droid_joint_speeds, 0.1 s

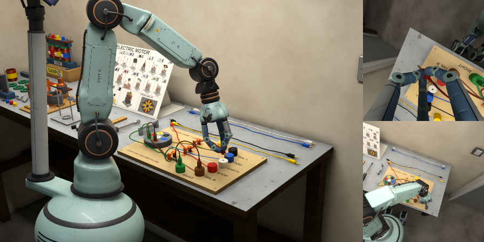R joints 42 -3 128 -17 42 -109, 212 -294 134, -10 -31 -95, 15 93 -32, 4, tips 0 -5 144, 11 4 146, -12 4 146. Torso joints 241. Base. Camera -943 -977 782, 75 54 -38, 57 -82 -5

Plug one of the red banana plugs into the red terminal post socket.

[0.33, 0.13, -0.06, 1.17, 0.34, -1.85, 1.00, 0.000, 0.000, 0.000, 0.000, 0.000, 0.000, 0.000, 0.000, 0.000, 0.000, 0.000, 0.000, 0.00]
